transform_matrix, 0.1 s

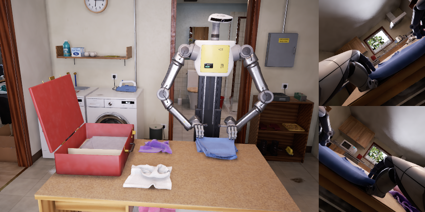R 447 -103 34, 74 5 -67, 67 5 74, 26, tips 15 29 134, 25 71 135, 6 72 135, -11 71 132. L 446 109 32, 74 -5 -67, -67 5 -74, 28, tips 15 -29 134, 25 -73 135, 6 -72 135, -12 -73 131. Base. Camera 2144 -264 729, -96 -8 -27, -9 100 1
right matrix: -0.069 0.666 0.743 0.447 0.998 0.046 0.052 -0.103 0.000 0.745 -0.667 0.034; gripper: 0.026; thumb: 0.015 0.029 0.134; index: 0.025 0.071 0.135; middle: 0.006 0.072 0.135; ring: -0.011 0.071 0.132
left matrix: -0.073 -0.671 0.738 0.446 -0.997 0.054 -0.049 0.109 -0.007 -0.739 -0.673 0.032; gripper: 0.028; thumb: 0.015 -0.029 0.134; index: 0.025 -0.073 0.135; middle: 0.006 -0.072 0.135; ring: -0.012 -0.073 0.131
base: 0.000 0.000 0.000

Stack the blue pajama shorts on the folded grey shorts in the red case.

right matrix: -0.070 0.665 0.743 0.449 0.998 0.047 0.052 -0.103 0.000 0.745 -0.667 0.038; gripper: 0.032; thumb: 0.015 0.026 0.134; index: 0.025 0.075 0.135; middle: 0.006 0.075 0.135; ring: -0.011 0.076 0.132
left matrix: -0.072 -0.663 0.745 0.449 -0.997 0.050 -0.052 0.109 -0.003 -0.747 -0.665 0.037; gripper: 0.031; thumb: 0.014 -0.026 0.134; index: 0.025 -0.075 0.135; middle: 0.006 -0.076 0.135; ring: -0.012 -0.076 0.131
